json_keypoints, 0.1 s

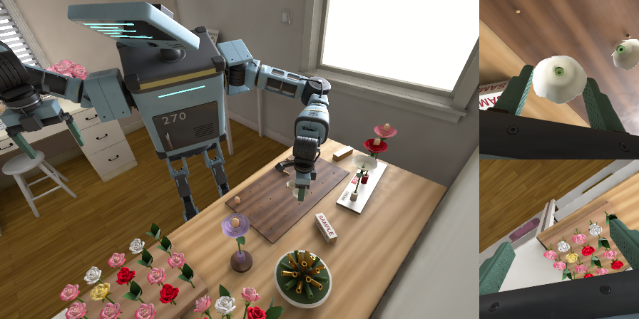R 320 -383 432, 0 0 -100, 0 100 0, 110. L 481 310 81, 0 0 -100, -84 54 0, 57. Base. Camera 1011 -84 780, -74 23 -63, 37 93 -9
{"right": {"points": [320.3, -382.6, 551.6, 320.1, -447.5, 431.6, 320.1, -317.5, 431.6]}, "left": {"points": [480.8, 310.2, 200.7, 448.5, 331.3, 80.7, 513.5, 289.1, 80.7]}, "base": [0.0, 0.0, 0.000]}

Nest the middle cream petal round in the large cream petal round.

{"right": {"points": [320.0, -382.3, 551.7, 319.9, -447.3, 431.7, 319.8, -317.3, 431.7]}, "left": {"points": [484.9, 321.2, 248.0, 453.2, 341.9, 128.0, 516.4, 300.8, 128.0]}, "base": [-0.1, -0.1, 0.000]}
